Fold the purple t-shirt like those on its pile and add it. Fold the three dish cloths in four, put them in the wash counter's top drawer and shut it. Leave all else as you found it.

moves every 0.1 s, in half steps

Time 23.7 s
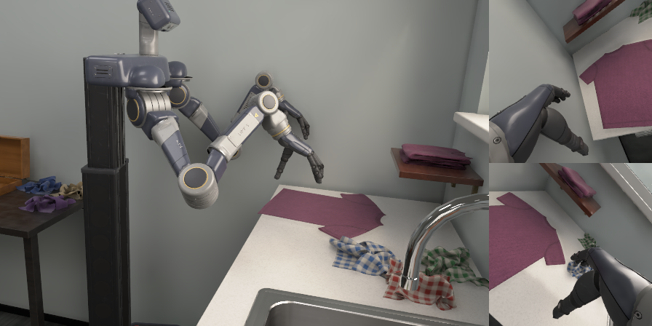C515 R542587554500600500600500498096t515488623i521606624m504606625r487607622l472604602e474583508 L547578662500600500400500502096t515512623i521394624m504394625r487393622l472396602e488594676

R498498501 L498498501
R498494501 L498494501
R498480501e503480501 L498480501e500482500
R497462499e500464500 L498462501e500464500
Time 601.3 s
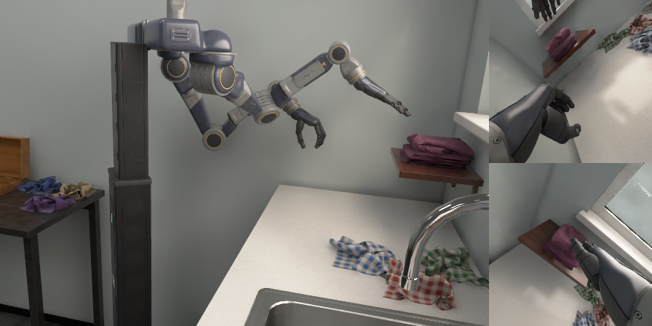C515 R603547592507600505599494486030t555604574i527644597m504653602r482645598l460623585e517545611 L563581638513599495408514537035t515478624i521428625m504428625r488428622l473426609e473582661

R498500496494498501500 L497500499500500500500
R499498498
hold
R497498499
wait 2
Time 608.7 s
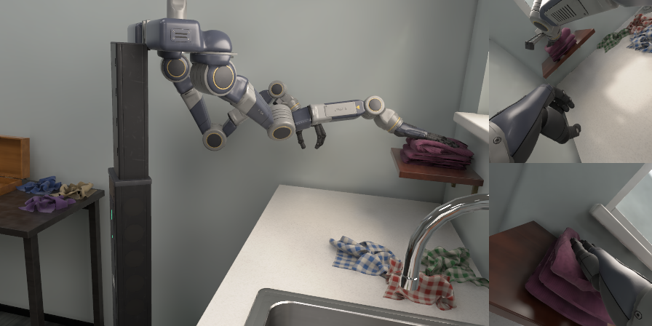C515 R647578592534594492591465477029t555604574i527643597m504653601r482646597l460623585e529555594 L563581638513599495408514537035t515478624i521428625m504428625r488428622l473426609e473582661

R486500503r500499501
R486500503501500502500r500499501l500499501
R487500502r500498502
Ri500500501
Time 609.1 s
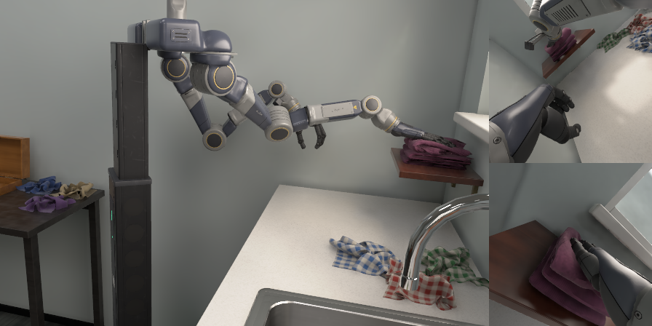C515 R645578592533594492591466477029t555604574i527643597m504653601r482646597l460623585e527556595 L563581638513599495408514537035t515478624i521428625m504428625r488428622l473426609e473582661

Rr501497503
R496500500
Ri499500500
Ri500500499
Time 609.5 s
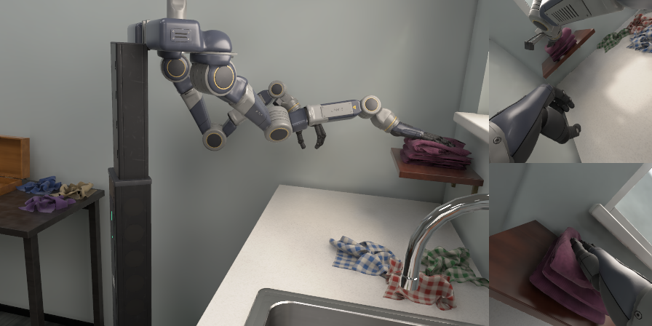C515 R645578592533594492591466477030t555604574i527644596m504653601r483645597l460623585e527556595 L563581638513599495408514537035t515478624i521428625m504428625r488428622l473426609e473582661

R497496499i500500499
R497492499i500499501r500497503
R496482500501500502500
R494470501r499498502
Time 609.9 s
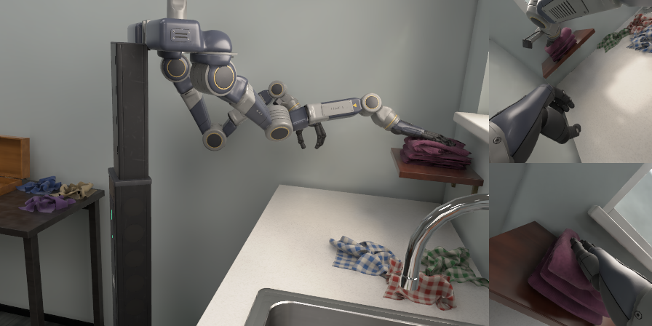C515 R644576592532594492592467477030t555604574i527643597m504653601r483643599l460622586e527555596 L563581638513599495408514537035t515478624i521428625m504428625r488428622l473426609e473582661

R492462502501500502500
R488456503501500502500r499501499l500500499e507474514
R486454503500500504500r500502498
R481456503501500506500
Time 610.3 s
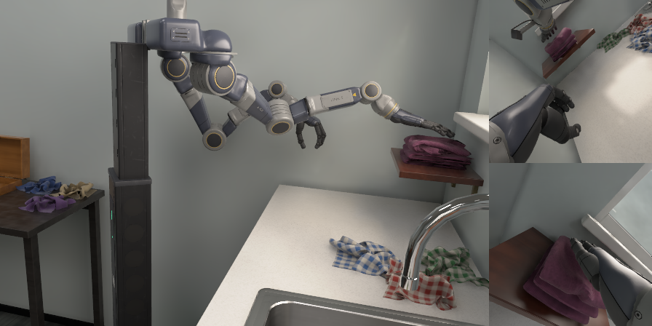C515 R642567593530595492592470477029t555604574i527643597m504653601r482644598l460622585e528551599 L563581638513599495408514537035t515478624i521428625m504428625r488428622l473426609e473582661

R474462497502498508500
R468468493502496508500l500500501
R461470488503496510500
R455472484503496510500l500500501
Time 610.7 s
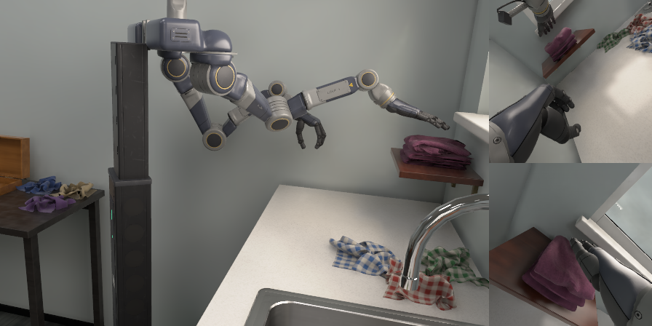C515 R635561591523597495595476479029t555604574i527643597m504653601r482644598l460623586e527549601 L563581638513599495408514537035t515478624i521428625m504428625r488428622l473426609e473582661

R453472485503496510500
R455472484503496510500
R458470483501498511500l500500499
R461470484502498513500
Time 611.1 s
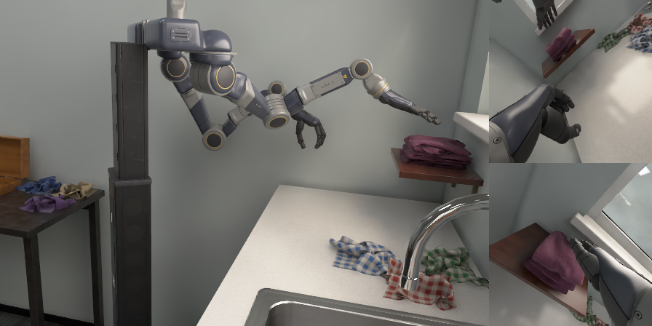C515 R625555588516599497597484481029t555604574i527643597m504653601r482644598l460622586e525547604 L563581638513599495408514537035t515478624i521428625m504428625r488428622l473426609e473582661

R463468484501498511500
R465466484503498510500e505472511
R467464483503498510500
R467464483501498511500
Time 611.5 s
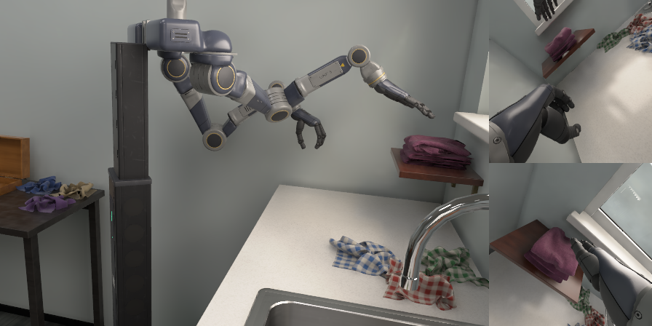C515 R618547585508600499598491482029t555604574i527643597m504653601r482644598l460623585e526542606 L563581638513599495408514537035t515478624i521428625m504428625r488428622l473426609e473582661

R467464483501498511500
R469466482503498510500
R474470484502498508500
R480474486501500506500
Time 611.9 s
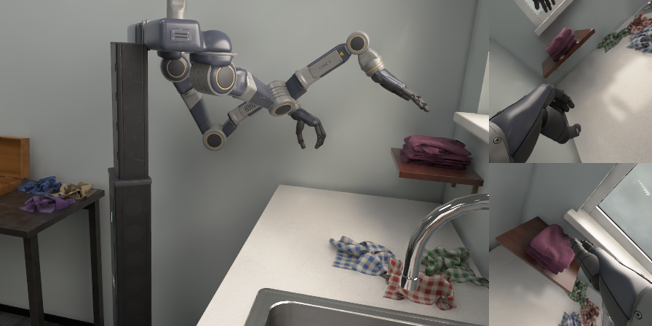C515 R612541581502600500599498484029t555604574i527643597m504653601r482644598l460623585e528537606 L563581638513599495408514537035t515478624i521428625m504428625r488428622l473426609e473582661

R484480490500500504500
R488486495
hold
R497498499501500502500
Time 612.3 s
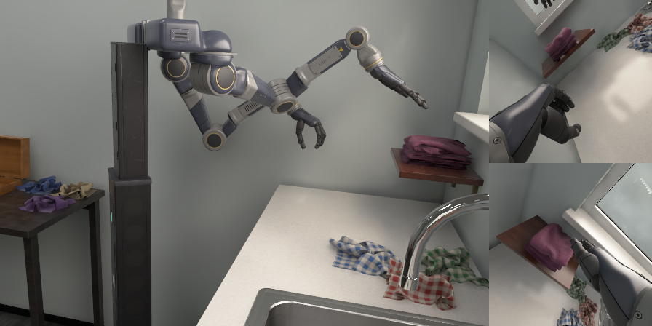C515 R610539580500600500599500484029t555604574i527643597m504653601r482644598l460623585e529535606 L563581638513599495408514537035t515478624i521428625m504428625r488428622l473426609e473582661

hold
R497498499500500500500
hold
R490500498500498500500
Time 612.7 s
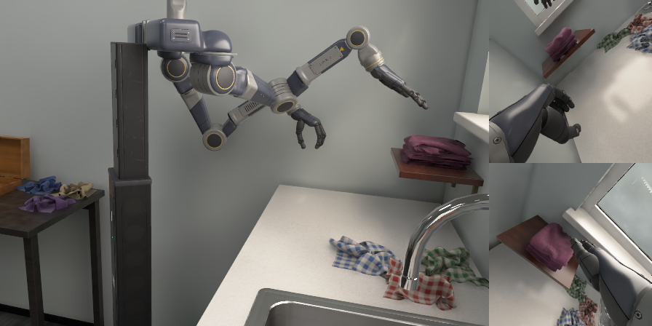C515 R610539580500600500599500484029t555604574i527643597m504653601r482644598l460623585e529534606 L563581638513599495408514537035t515478624i521428625m504428625r488428622l473426609e473582661

R483502497500494500500
R466506494499488498500
R449512492500484500500
R437518489500478500500
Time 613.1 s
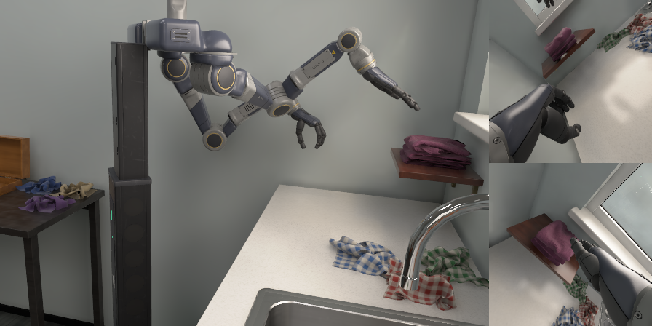C515 R602541578500600500600500494029t555604574i527643597m504653601r482644598l460623585e526538607 L563581638513599495408514537035t515478624i521428625m504428625r488428622l473426609e473582661

R431524487500474500500e475524512
R432528489500472500500
R436530491500472500500
R443532492498472501500
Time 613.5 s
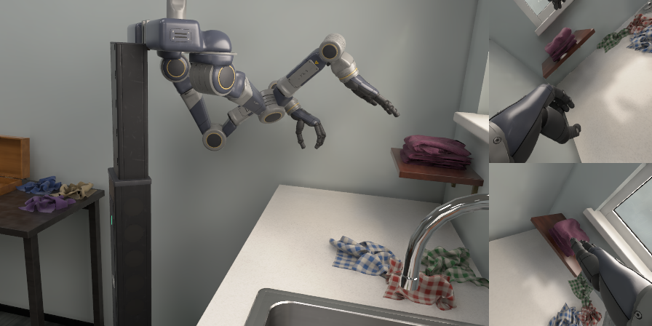C515 R588547576501600500599499515029t555604574i527643597m504653601r482644598l460623585e521544609 L563581638513599495408514537035t515478624i521428625m504428625r488428622l473426609e473582661

R448534494498472501500e482518504
R451538495501472502500e478500515
R454542496501470502500e476486523
R456546497500470500500e475480526
